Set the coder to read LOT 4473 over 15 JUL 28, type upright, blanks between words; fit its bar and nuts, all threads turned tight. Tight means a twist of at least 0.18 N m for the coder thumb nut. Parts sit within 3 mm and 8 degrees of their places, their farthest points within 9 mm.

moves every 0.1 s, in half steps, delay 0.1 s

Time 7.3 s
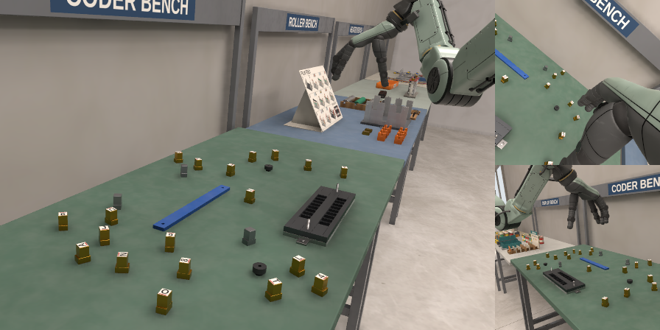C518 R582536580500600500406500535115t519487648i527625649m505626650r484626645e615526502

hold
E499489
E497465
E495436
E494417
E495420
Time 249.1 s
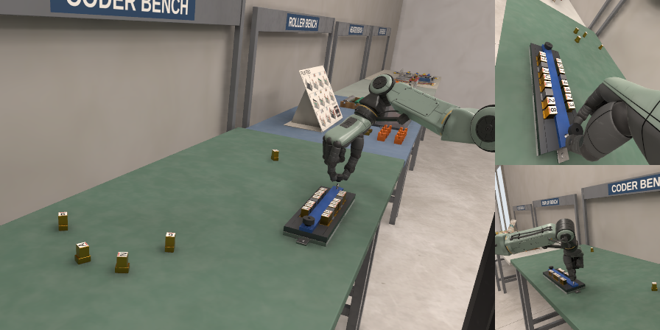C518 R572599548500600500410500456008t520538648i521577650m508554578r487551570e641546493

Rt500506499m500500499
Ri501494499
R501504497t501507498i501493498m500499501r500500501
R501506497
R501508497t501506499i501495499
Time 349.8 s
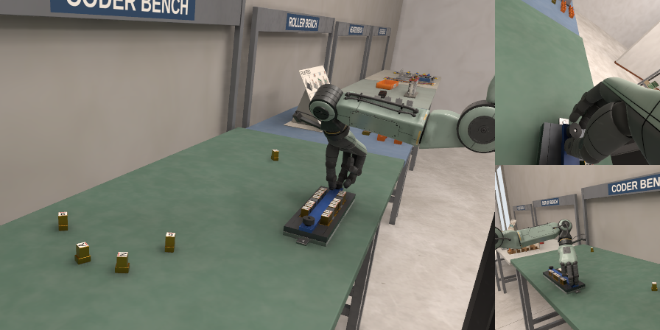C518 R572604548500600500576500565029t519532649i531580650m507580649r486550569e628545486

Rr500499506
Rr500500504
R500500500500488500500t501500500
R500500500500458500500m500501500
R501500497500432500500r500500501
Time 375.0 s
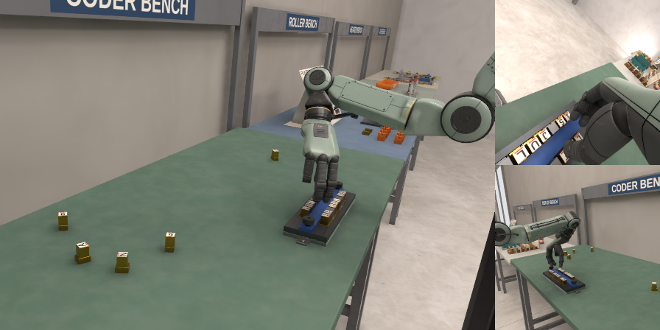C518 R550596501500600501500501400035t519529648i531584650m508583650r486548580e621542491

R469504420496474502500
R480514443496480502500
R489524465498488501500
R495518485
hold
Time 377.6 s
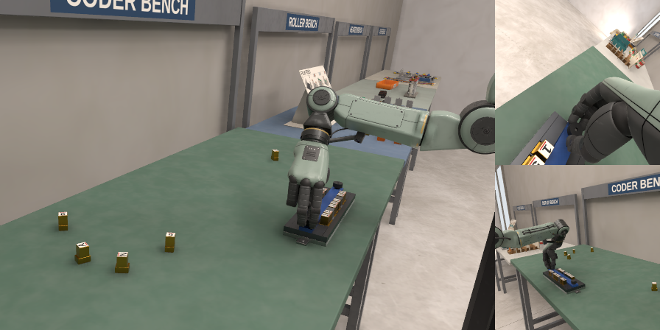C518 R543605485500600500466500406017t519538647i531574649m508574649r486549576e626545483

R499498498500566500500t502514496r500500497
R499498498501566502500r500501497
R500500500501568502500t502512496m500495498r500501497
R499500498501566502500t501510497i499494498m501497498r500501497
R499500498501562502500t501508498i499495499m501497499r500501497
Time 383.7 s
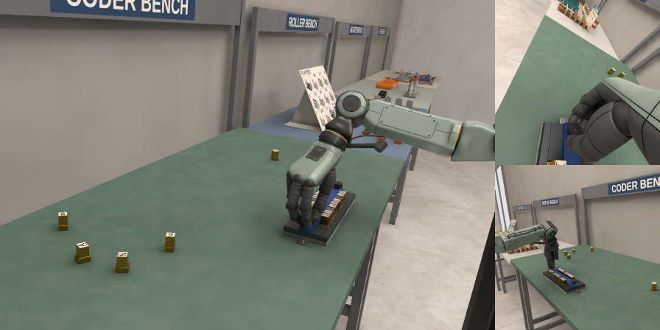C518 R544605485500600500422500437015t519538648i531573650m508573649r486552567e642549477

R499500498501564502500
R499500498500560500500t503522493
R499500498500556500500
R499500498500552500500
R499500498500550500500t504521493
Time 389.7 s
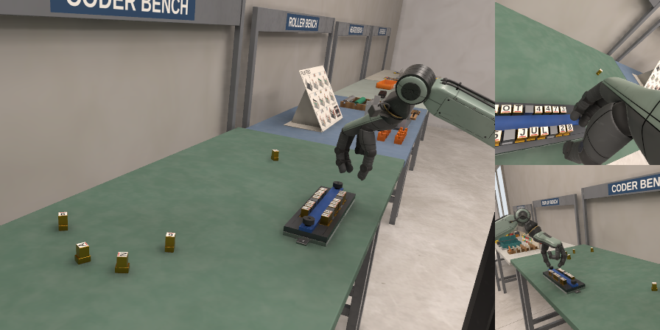C518 R574587525501600499448502585037t520527648i531583650m508584650r487548580e669548466

R495520572503462501500t500506499i500497499m500497499r500500499
R493520573501462502500t500501500i500501500m500501500r500500501
R493524573501464502500t500502500i500499500m500499500r500500501
R496530565503470501500t500499501i500502501m500502501
R498540540503482501500i500501500
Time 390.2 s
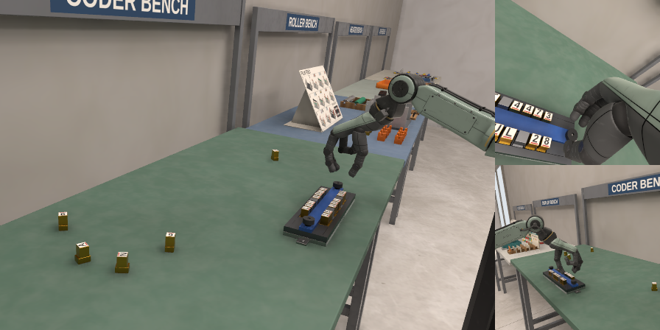C518 R572593544501600499422501562034t520529648i531582650m508583649r487548580e658549468

R501542513m500501500
R502526499
hold
hold
hold
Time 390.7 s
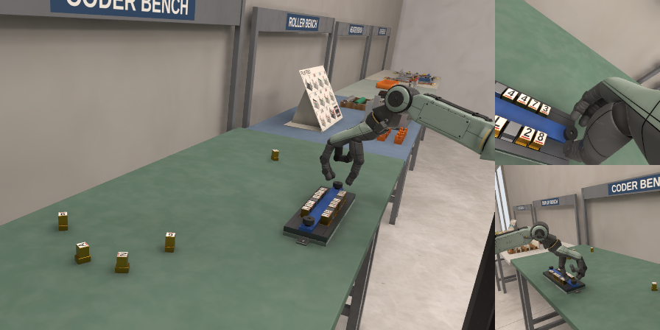C518 R572600548500600500419500558036t520529649i531584650m508584650r487548580e656549470

R499510503501498502500
R499518503t500502500i500499500m500499500
R500520500t500506500i500495500m500495500
R500516500t500509500i500492500m500492500
R500510500t500507500i500490500m500490500
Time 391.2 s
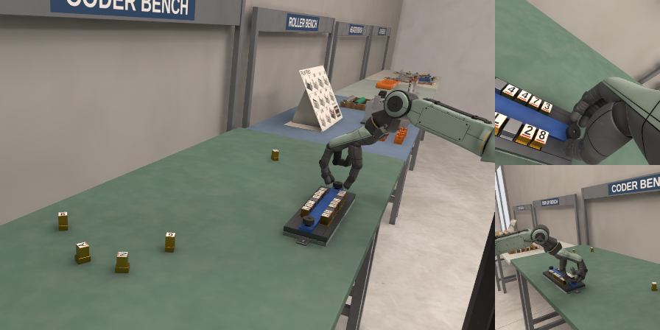C518 R572603548500600501418499557029t520532649i531581650m508581650r487548580e656549470

Ri500495500m500495500
Rt500500499
R500502500t501513496i499496498m500495497r500500498
Rt502526491i498490496m499489495r500500496
R500500500500504500500t503534487i497485495m499485493
R500500500500520500500t503535486i498485495m499485493r500500496
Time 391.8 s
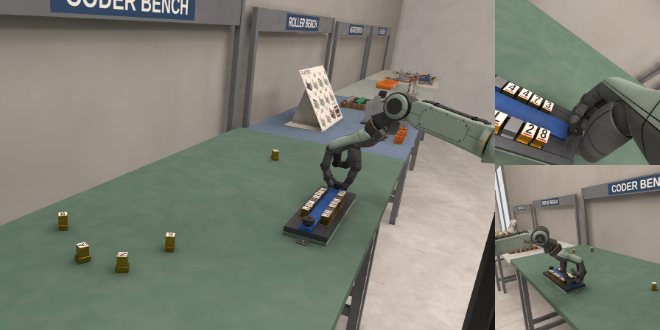C518 R572605548500600500418499557017t520537648i531574649m508574649r487548578e656549470

R500500500500538500500i498484494m499484492r500500497
R501500502500548500500t504533487m499484493r500500497
R501500502500550500500t505531488i497487495r500501497
R499498503500552500500t506528489i497488496m500486494r500501497
R499498503500554500500t508526490i497489496r500501497
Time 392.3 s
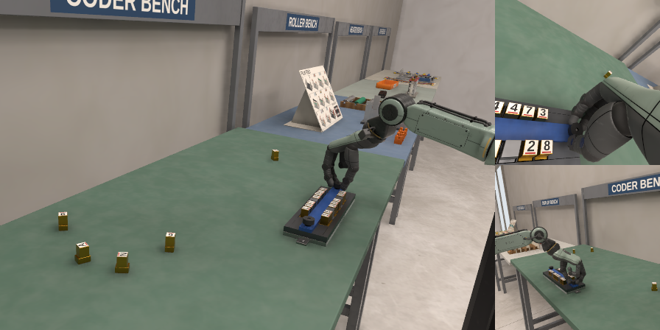C518 R572605548500600500442500581014t516540648i532572649m507575649r487549573e658549469

R501498502500556500500t510523492i497491497m500487495r500501497
R502498504499558498500t512522493i498493498r500501497
R503498503499560498500t514520494i498494498m499487495
R503500503499562498500r500501498
R503500503499564498500t515518495i498495498m499488495
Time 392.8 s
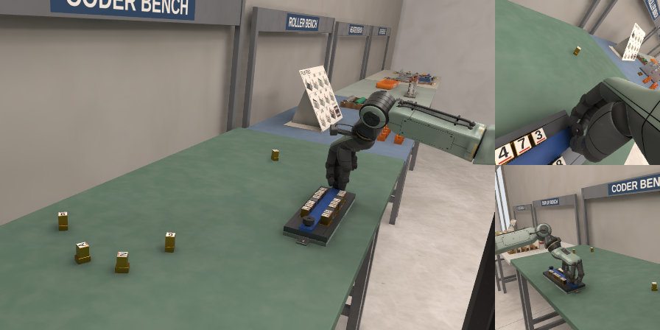C518 R571604548499600500491500600014t512540647i531570649m508576650r486551568e652549473

R505500502499564498500t516518495i498496499
R505500502499560498500t517518495i498497499
R506500499499540498500
R506500499t517518495m500488495
Rt506516495m500487495
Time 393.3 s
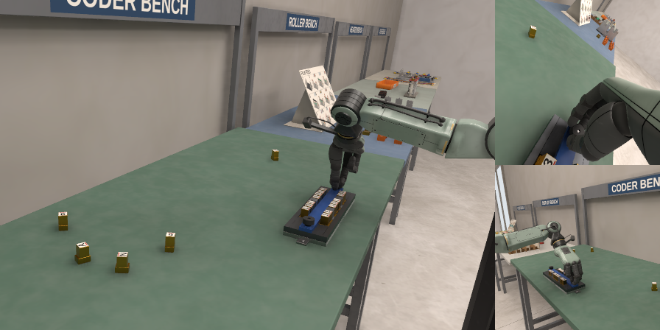C518 R570604548499600502540499592013t522540648i531568648m507577650r486551567e640548479

Rt501515495m500486494
R511500495497506499500t495511496i499496498m499484493
R509500496497534499500t494511497i499496499
R509500496497562499500t493511497m499484494
R510500493497548497500t494511496i499498500m500485494
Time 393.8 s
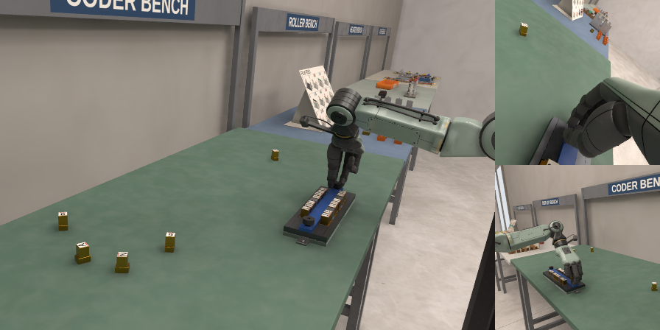C518 R570604549499600501551499586007t528545647i530567648m508576650r486551567e636547481

R511500491497520497500t496511496i500501500m500488495
Rt496509497i500503501m499488496
Rt496508498i500503501m499489496
R509502492497500497500t496506498m499491496
R509502492497490497500t498503499i500499499m500496498
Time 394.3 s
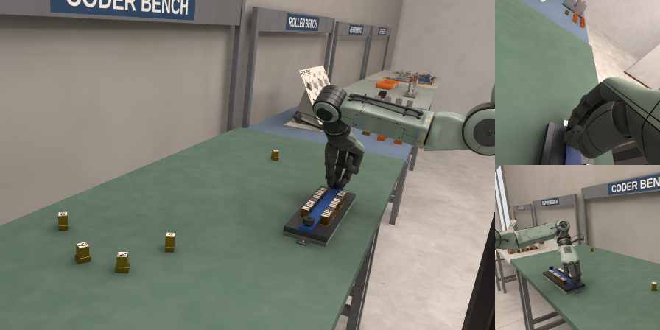C518 R570604549499600502568499573011t525542648i530569649m509577651r486551567e630546484

R509502492497480499500t500500499m500500499
R509502492497474499500t499500500m500501500
R508500492499474498500t498499500i500500499
R506500493499482498500t497499500i499500500m500501500
Rt496498500i500501500m500503500
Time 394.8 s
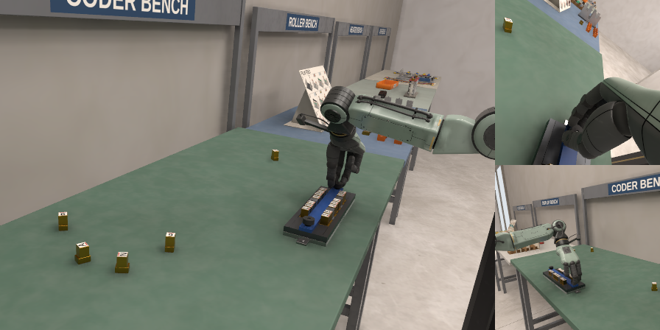C518 R571604549500600501554499584014t528541648i530570649m509578650r486551567e635547482

R505500496t494492500i500507500m500506500r500499503
R505496496t492495500i500505500m499500499r500498506
R501472488498494501500t492493500i500508501m499502500r500499506
R493448479498486501500t497493500i500507501m499504500r500499506
R482454458500472500500t499495500m500504500r500499506
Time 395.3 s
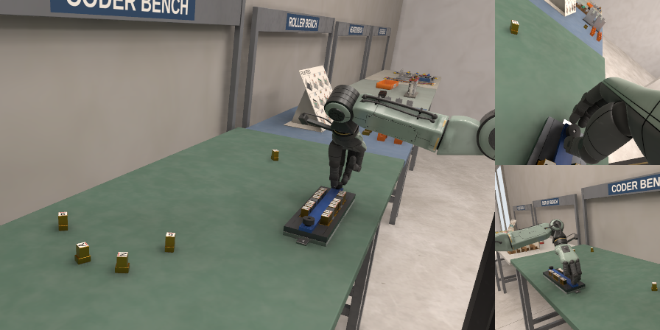C518 R571601547500600501550499586026t520534648i530577649m509581650r487550572e637547481

R471476434499458498500m500501499r500499505
R465492419499448498500i500501500
R465498415498446501500m500499500r500500502
R465502415498446501500
R465502415498444501500
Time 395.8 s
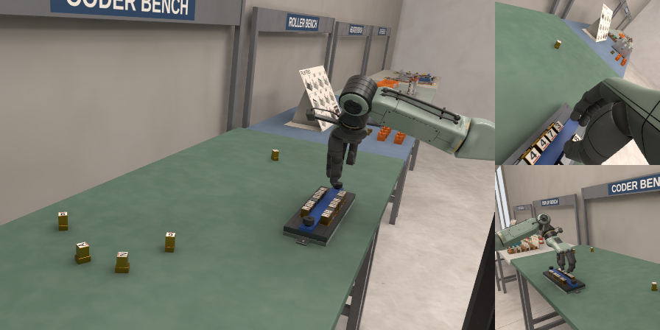C518 R563594530500600501513499599035t519529648i530583650m508584649r487548579e645549475

R463502416498444501500
R462502414498444501500
R462500414498444501500
R463500416498444501500
R467502419498446501500
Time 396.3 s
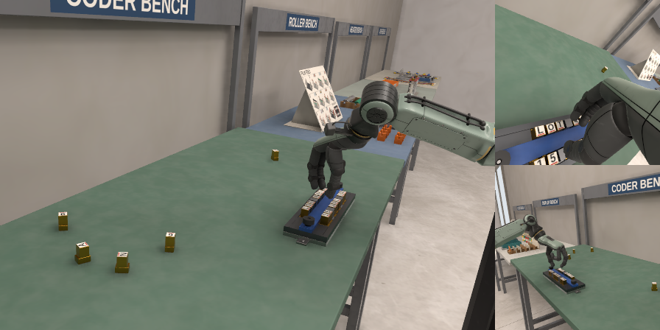C518 R552594504500600501456499590035t519529648i530583650m508584650r487549580e655549472

R468502422496450502500
R470502432496456502500
R474506441498462501500
R482520460498474501500
R489534481498486501500
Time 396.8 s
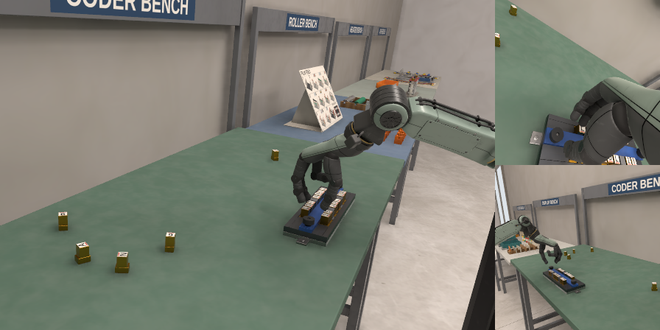C518 R545595487500600501425499566035t519529648i530583650m508584650r487549580e656549472

R497526493
hold
hold
hold
R498512501
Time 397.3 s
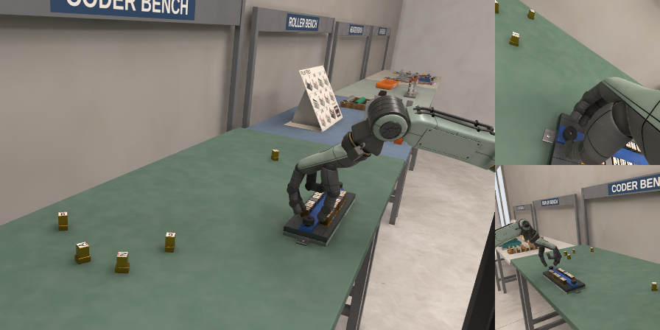C518 R544600484500600500421499562035t519529648i530583650m508584650r487549580e656549472

R499522503499500498500i500499500m500498500
R499522503t500504500i500496500m500495500
R500516500t500508500i500493500m500492500
R500510500t500510500i500490500
Rt500508500i500496500m500495500
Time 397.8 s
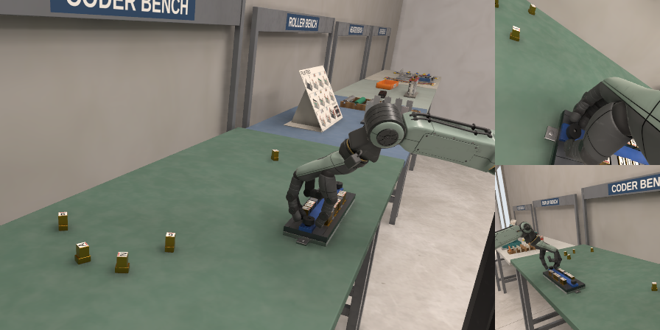C518 R544604484500600500421500562027t519532648i530579650m508579650r487549580e656549472

Rt500497500i500496500m500495500
R500500500t501505498i500497499m500497498r500500499
Rt502519494i499490497m499491496r500500497
R502500499500504500500t503531489i498486495m499487494r500500496
R499498498500526500500t502524492i498490497m499490496
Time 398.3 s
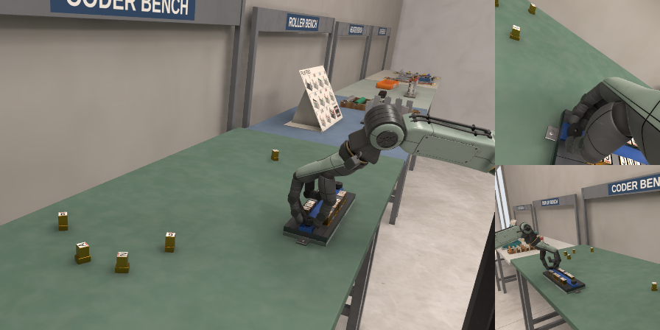C518 R543605484500600500421500562018t520536648i531573650m508574649r487549579e656549472

R499498498500550500500t502524492i498488496m499489495r500500497
R498500501500562500500t504526491i498487496m499487495r500500497
R498500501500568500500t506524492r500500497
R499498503499568498500t508522493i497490497m500489496r500501497
R501498502499566498500t511523493m500488495r500501497
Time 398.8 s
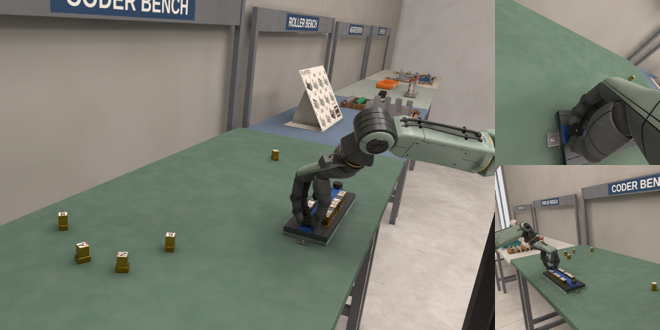C518 R543605484499600500456500590014t513539647i532571649m507574649r487549573e646549471

R503498501501546497500t514523493r500501497
R505498502501520497500t515520494i498493497m500488495r500501497
R505498502t517518495i498495498
Rt518517495m499488495r500501498
R505498502499504498500t518516496m499489496r500501499
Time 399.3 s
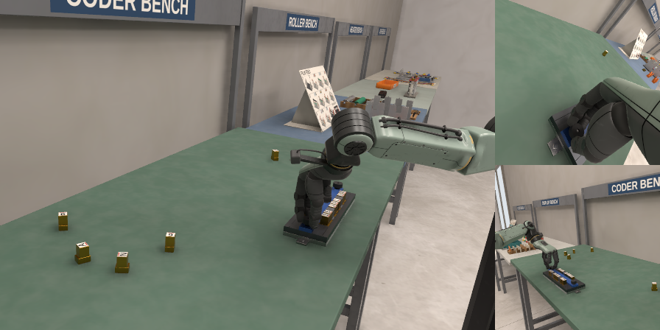C518 R543605484499600500488500599014t510540647i531570649m509576650r487550569e636548469

R503500503499528498500t516516496
R503500503500558500500
R503500503500550500500
hold
hold
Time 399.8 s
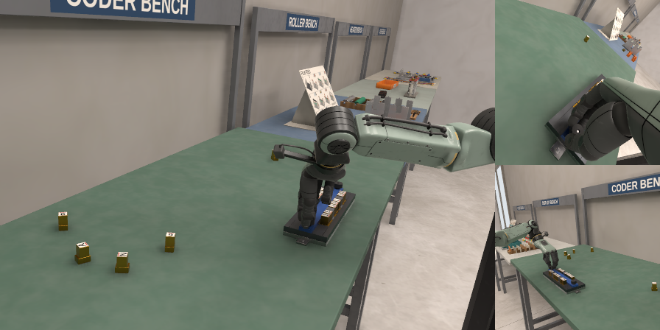C518 R542605484499600500517500599015t523539648i531570649m508576650r487551568e627546467

R508500499499494498500t504514496i499496499m499489496
R506500499499486498500t501506498i499498499m500496498
R506500499499482498500t499500500i500499500m500501500
R506500499499482498500t499499500i500500499
R506500499500486500500m500501500
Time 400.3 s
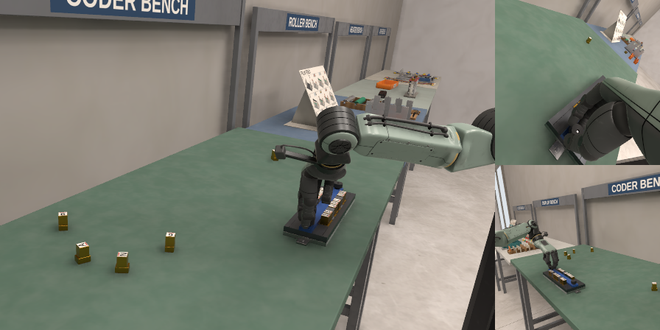C518 R542604484500600500508500600016t523538648i531571649m509577650r487551568e629546468

R506500499500484500500t499499500i499500500m500501500
R504502500499460498500t499498500i499501500m500503500
R503502501499434498500t498494500i499506500m500505500r500499502
R504500500498422501500t497493500i500509500r500499506
R504500500499422503500t496494500i500508500r500497508
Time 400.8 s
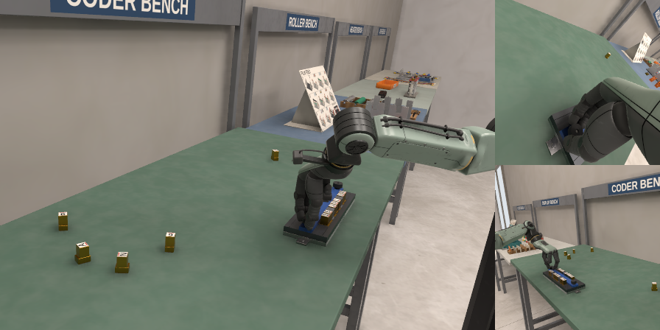C518 R543605484501600500476500597024t523534649i530575649m509580650r487551568e639548470

R502500499499426503500t498498500i500503501r500498508
R500500500501432502500t499501500m500500499r500499506
R500500500501436502500t500505500i500498500m500496500r500500504
R500500500499442503500t500508500i500495500m500494500
R501498502499446503500t500505500i500494500
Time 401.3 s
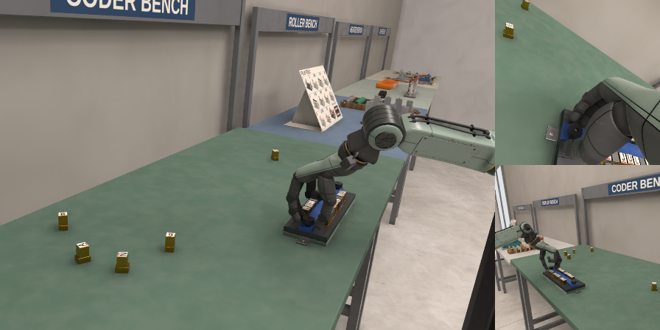C518 R543605484501600500421501562031t520531649i530582650m509581650r487548579e656549472

R501498502501456502500t500504500i500494500m500494500
R500500500501476502500t500499500i500494500m500495500
Rt500510497i500494498m499495498r500500499
Rt502524492i499489496m499491495r500500497
Rt503532487i498487494m499488493r500500496
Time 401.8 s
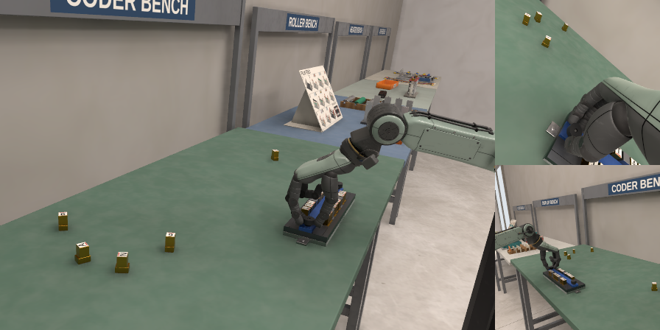C518 R543605484500600500406500534019t520536649i531574650m508574650r487548580e659549472

Rt503529489i498487495
R500498500500508500500t503530489i497485495m499488495r500500497
R498498501500528500500m499487494r500500497
R498498501500546500500r500500497
R498498501500556500500t505528490i498487496m500487495r500501497
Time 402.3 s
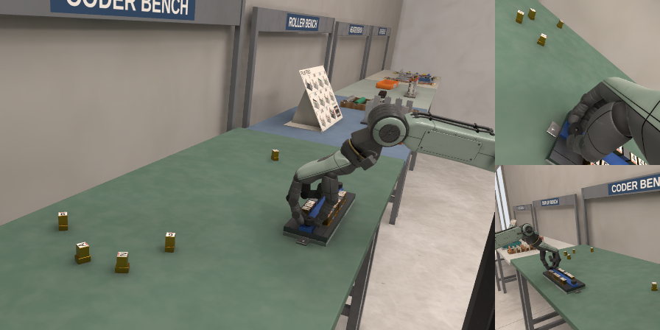C518 R544605484500600500412500547015t517539648i531573649m507573649r487548574e658549472

R499498503500560500500t508526491i498488496m500488495r500501497
R501498502499562498500t510523492i498490496m500488495r500501497
R501498502501568497500t512522493i498492497m500489495r500501497
R501498502501572497500t514520494i498493497
R497498499500570500500t515519494m500491496r500501498
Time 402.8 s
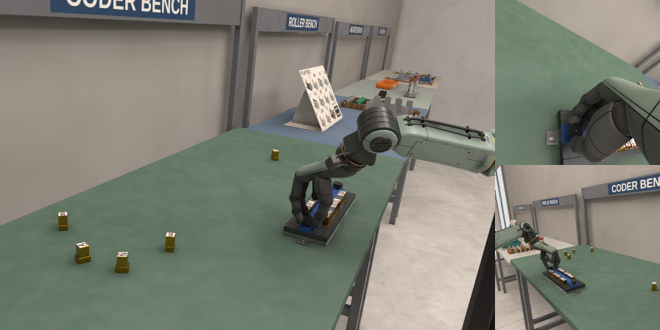C518 R544605484500600500448500585014t512539647i531572649m508573649r487550569e649549471

R497498499500560500500i497491497m499493497r500502499
R497498499501534497500t517520494
Rt513522493i497490497m499489496
Rt514524492m500488495
hold
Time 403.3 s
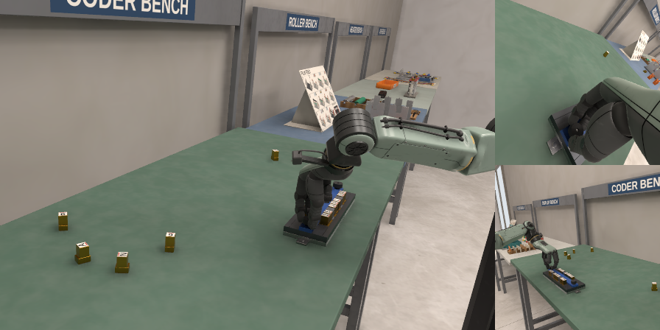C518 R543605484500600500486500599015t515539648i531572649m507574649r487552568e637548469

R501498502500514500500t514523492
R501500502498546501500
R501500502500560500500
R501498502499538498500t516523492
hold
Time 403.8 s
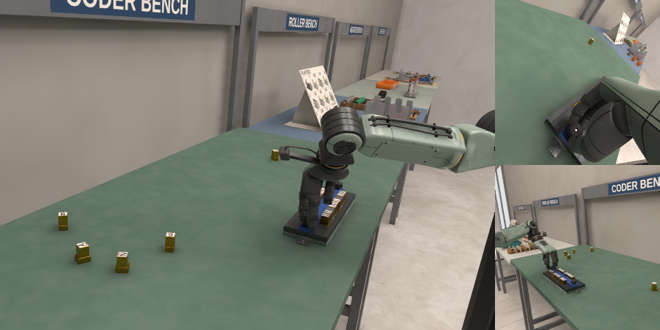C518 R543605484499600500515500599015t514539648i531573650m508574649r487552568e628546468

R496498502
R496498502500502500500t517522493m499491497
hold
hold
R496498500500488500500t510513497i498493498m500496499
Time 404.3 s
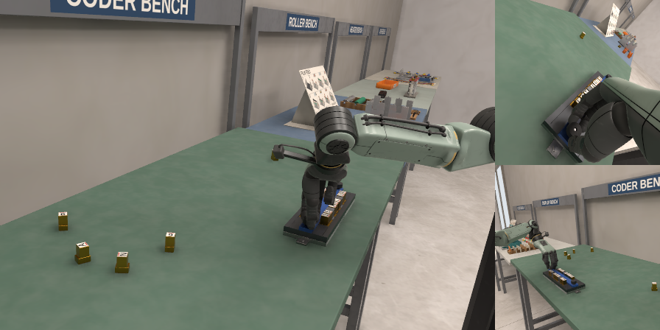C518 R544605484500600500517500598014t515539648i531574650m507571649r487552568e627546467

R496498502500478500500t502502500i500499500m501500500
R496498502498474501500t500499500i500500499m500501500
R496500500498474501500i500501500
R496498500501484502500t500500499m500502500
R496498500501494502500t500499500i500501500
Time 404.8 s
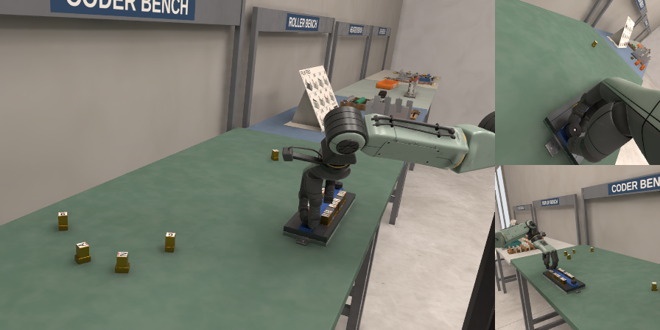C518 R544605484500600500500500600018t515537648i531575650m507572649r487552568e633547468

R496498500t500497500i500503500m501505500
R497492499t501498500i500502500m501503500r500499502
R502466499t502495500i500504500m501507500r500498504
R511440504t503493500i500507500m500508500r500497507
R537432514t503491500i500510500m500510500r500498508
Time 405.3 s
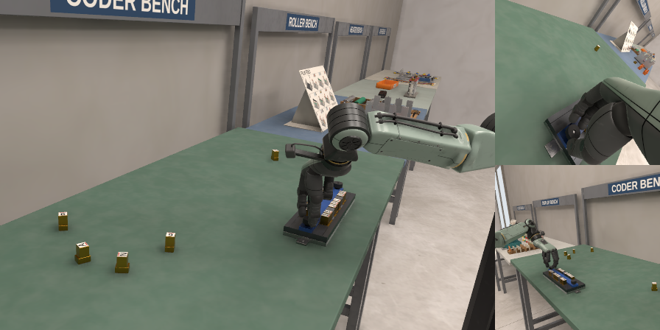C518 R543601484500600500497500600026t516533648i531578650m508578649r487551570e633547468

R566438526t502491500i500510500m500509500r500499506
R587448534r500500504
R594458535t501497501r500500503
R588466531
R576472528
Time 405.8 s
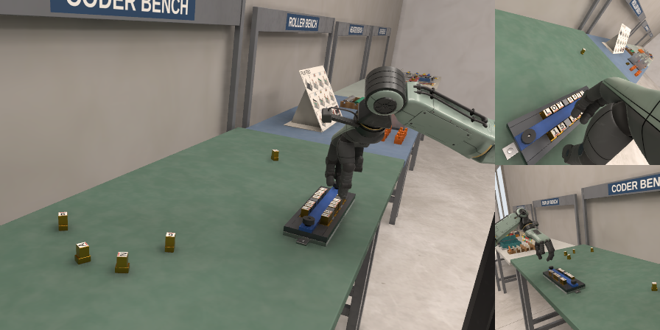C518 R561585491499600500497500600049t519522648i531590650m508590649r487549579e649549471

R562476523
R550482520
R529490511
hold
hold
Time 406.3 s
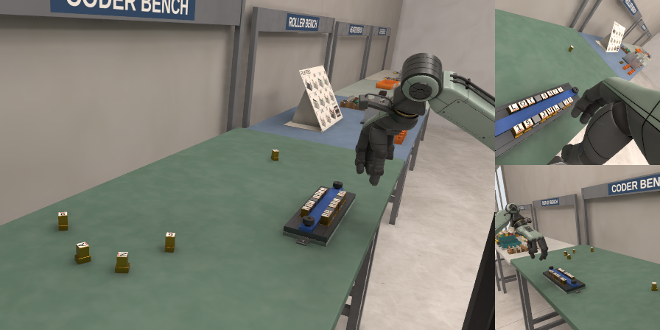C518 R576579497499600500497500600049t519522649i531591650m508590649r487549580e663549473

hold
hold
hold
hold
hold
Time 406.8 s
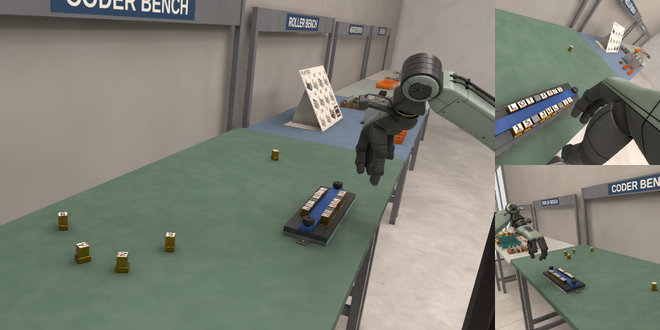C518 R576579497500600500497500600049t519522649i531591650m508590649r487549580e663549473

hold
hold
hold
hold
hold
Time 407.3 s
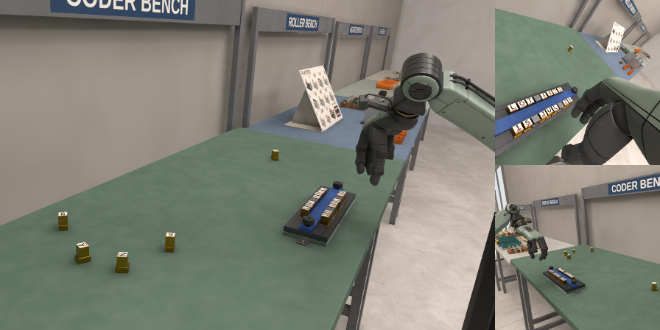C518 R576579497500600500497500600049t519522649i531591650m508590649r487549580e663549473

hold
hold
hold
hold
hold
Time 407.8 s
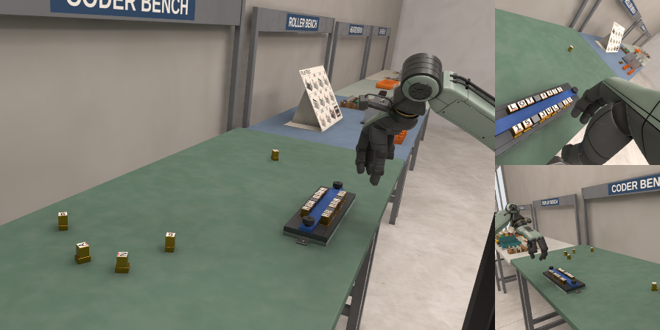C518 R576579497500600500497500600049t519522649i531591650m508590649r487549580e663549473

done
